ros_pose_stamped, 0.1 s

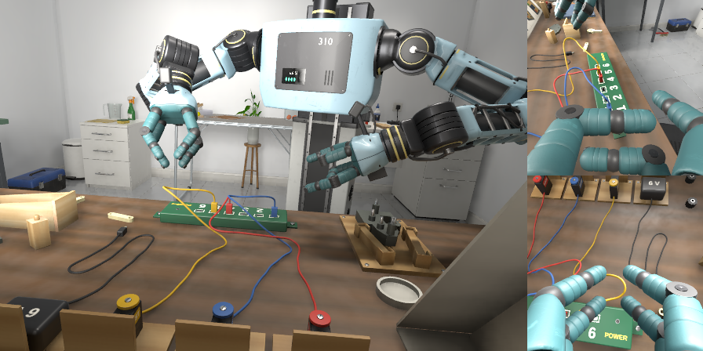R 518 -101 872, 50 35 -79, 52 -85 -5, 16, tips 19 -16 131, 19 16 131, -19 14 131, -19 -18 131. L 377 115 852, 14 -88 -46, -99 -16 1, 8, tips 19 45 131, 19 20 93, -19 -44 131, -19 -20 93. Base. Camera 935 287 1002, -86 -42 -27, -45 89 6
right_pose: {position: {x: 0.5183, y: -0.1012, z: 0.8718}, orientation: {x: -0.913, y: -0.251, z: -0.303, w: 0.108}}
right_gripper: {position: 0.0158}
right_thumb: {thumb_x: 0.0186, thumb_y: -0.0163, thumb_z: 0.1311}
right_index: {index_x: 0.0186, index_y: 0.0157, index_z: 0.1313}
right_middle: {middle_x: -0.0186, middle_y: 0.0138, middle_z: 0.1312}
right_ring: {ring_x: -0.0186, ring_y: -0.0180, ring_z: 0.1311}
left_pose: {position: {x: 0.3770, y: 0.1154, z: 0.8515}, orientation: {x: 0.650, y: -0.553, z: 0.394, w: 0.341}}
left_gripper: {position: 0.0084}
left_thumb: {thumb_x: 0.0186, thumb_y: 0.0447, thumb_z: 0.1311}
left_index: {index_x: 0.0186, index_y: 0.0200, index_z: 0.0935}
left_middle: {middle_x: -0.0186, middle_y: -0.0441, middle_z: 0.1310}
left_ring: {ring_x: -0.0186, ring_y: -0.0201, ring_z: 0.0935}
base: {forward: 0.0000, left: 0.0000, turn_left: 0.000}

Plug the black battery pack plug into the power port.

right_pose: {position: {x: 0.5565, y: -0.1165, z: 0.8678}, orientation: {x: -0.946, y: -0.244, z: -0.202, w: 0.069}}
right_gripper: {position: 0.0161}
right_thumb: {thumb_x: 0.0186, thumb_y: -0.0158, thumb_z: 0.1311}
right_index: {index_x: 0.0186, index_y: 0.0159, index_z: 0.1314}
right_middle: {middle_x: -0.0186, middle_y: 0.0136, middle_z: 0.1304}
right_ring: {ring_x: -0.0186, ring_y: -0.0179, ring_z: 0.1312}
left_pose: {position: {x: 0.3769, y: 0.1155, z: 0.8515}, orientation: {x: 0.650, y: -0.553, z: 0.394, w: 0.341}}
left_index: {index_x: 0.0186, index_y: 0.0200, index_z: 0.0934}
left_middle: {middle_x: -0.0186, middle_y: -0.0432, middle_z: 0.1318}
left_ring: {ring_x: -0.0186, ring_y: -0.0200, ring_z: 0.0936}
base: {forward: 0.0001, left: 0.0000, turn_left: 0.000}
